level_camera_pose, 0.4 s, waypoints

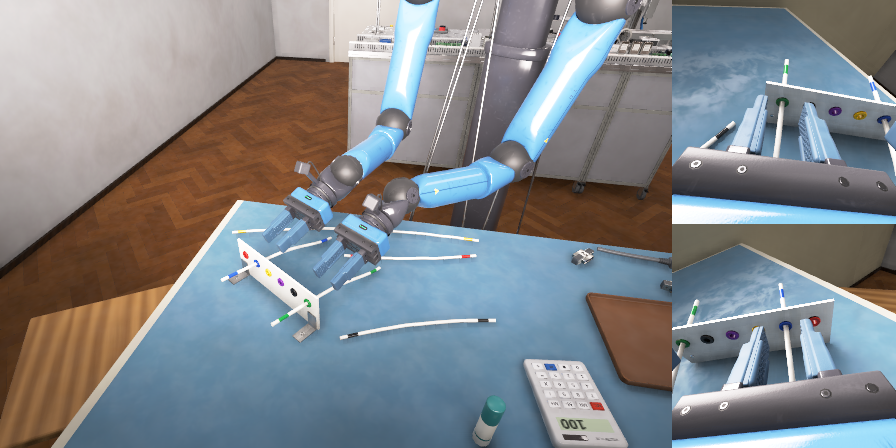R -124 516 638, -66 33 -68, -72 0 70, 36. L -14 514 532, -66 35 -67, -72 0 70, 36. Camera 1347, 0 60 80, 100 0 0
R469629410434533432428500570036 L497629383434535433428500570036

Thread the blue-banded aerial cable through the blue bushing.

R476615417434533432428500570036 L503615390435535432428500569036
